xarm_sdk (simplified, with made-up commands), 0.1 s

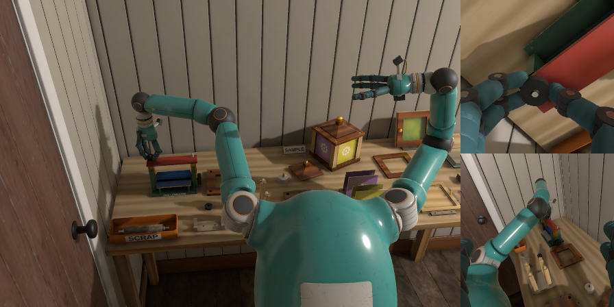R 311 -123 1294, 22 96 -19, 96 -25 -16, 126, tips 0 -75 146, 12 74 147, -12 74 147. L 494 562 939, 1 0 -100, -61 -80 0, 18, tips 0 17 144, 12 -17 146, -12 -17 146. Base. Camera -822 247 1878, 81 1 -58, -1 -100 -3
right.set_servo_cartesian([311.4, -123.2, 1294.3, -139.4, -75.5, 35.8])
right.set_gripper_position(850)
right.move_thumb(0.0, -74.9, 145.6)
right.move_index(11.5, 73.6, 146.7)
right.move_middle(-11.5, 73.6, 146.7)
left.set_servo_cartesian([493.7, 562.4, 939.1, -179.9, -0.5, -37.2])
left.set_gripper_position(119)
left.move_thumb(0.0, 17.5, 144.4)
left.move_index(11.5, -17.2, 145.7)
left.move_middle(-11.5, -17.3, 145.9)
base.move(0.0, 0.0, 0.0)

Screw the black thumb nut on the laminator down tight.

right.set_servo_cartesian([311.2, -122.8, 1294.4, -139.5, -75.5, 35.9])
left.set_servo_cartesian([492.0, 565.8, 940.2, -179.5, -0.1, -64.7])
left.set_gripper_position(18)
left.move_thumb(0.0, -13.4, 127.6)
left.move_index(11.5, 6.9, 134.9)
left.move_middle(-11.5, 7.3, 134.3)
base.move(0.0, 0.1, 0.0)
